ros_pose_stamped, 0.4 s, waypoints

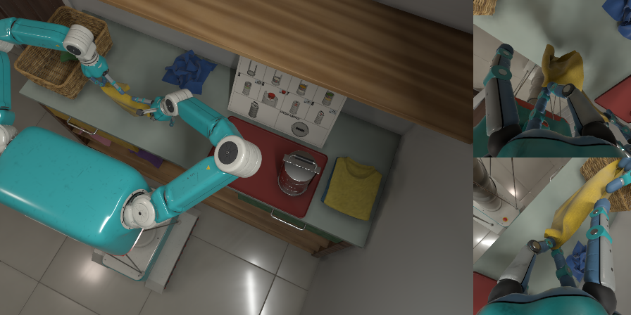R 360 -84 229, 0 61 -79, 100 0 0, 0, tips 0 -3 123, 80 0 121, 0 4 127, -76 0 122. L 386 119 263, -1 0 -100, 98 -17 -1, 0, tips 0 -1 122, 75 0 122, 0 -9 128, -83 0 119. Base. Camera -44 -583 1330, 31 14 -94, 40 -92 0
right_pose: {position: {x: 0.3597, y: -0.0844, z: 0.2293}, orientation: {x: -0.670, y: -0.668, z: -0.231, w: 0.228}}
right_gripper: {position: 0.0000}
right_thumb: {thumb_x: 0.0000, thumb_y: -0.0025, thumb_z: 0.1233}
right_index: {index_x: 0.0801, index_y: 0.0000, index_z: 0.1205}
right_middle: {middle_x: 0.0000, middle_y: 0.0044, middle_z: 0.1272}
right_ring: {ring_x: -0.0756, ring_y: 0.0000, ring_z: 0.1218}
left_pose: {position: {x: 0.3856, y: 0.1191, z: 0.2626}, orientation: {x: -0.766, y: -0.642, z: 0.004, w: 0.004}}
left_gripper: {position: 0.0000}
left_thumb: {thumb_x: 0.0000, thumb_y: -0.0012, thumb_z: 0.1215}
left_index: {index_x: 0.0754, index_y: 0.0000, index_z: 0.1218}
left_middle: {middle_x: 0.0000, middle_y: -0.0090, middle_z: 0.1280}
left_ring: {ring_x: -0.0830, ring_y: 0.0000, ring_z: 0.1188}
base: {forward: 0.0000, left: 0.0000, turn_left: 0.000}

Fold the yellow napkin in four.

right_pose: {position: {x: 0.3596, y: -0.0844, z: 0.2291}, orientation: {x: -0.670, y: -0.668, z: -0.230, w: 0.228}}
right_gripper: {position: 0.0004}
right_thumb: {thumb_x: 0.0000, thumb_y: 0.0251, thumb_z: 0.1002}
right_index: {index_x: 0.0849, index_y: 0.0000, index_z: 0.1172}
right_middle: {middle_x: 0.0000, middle_y: -0.0414, middle_z: 0.0861}
right_ring: {ring_x: -0.0757, ring_y: 0.0000, ring_z: 0.1218}
left_pose: {position: {x: 0.3855, y: 0.1189, z: 0.2627}, orientation: {x: -0.766, y: -0.642, z: 0.004, w: 0.004}}
left_gripper: {position: 0.0163}
left_thumb: {thumb_x: 0.0000, thumb_y: 0.0213, thumb_z: 0.1234}
left_index: {index_x: 0.0932, index_y: 0.0000, index_z: 0.1112}
left_middle: {middle_x: 0.0000, middle_y: -0.0209, middle_z: 0.1229}
left_ring: {ring_x: -0.0922, ring_y: 0.0000, ring_z: 0.1117}
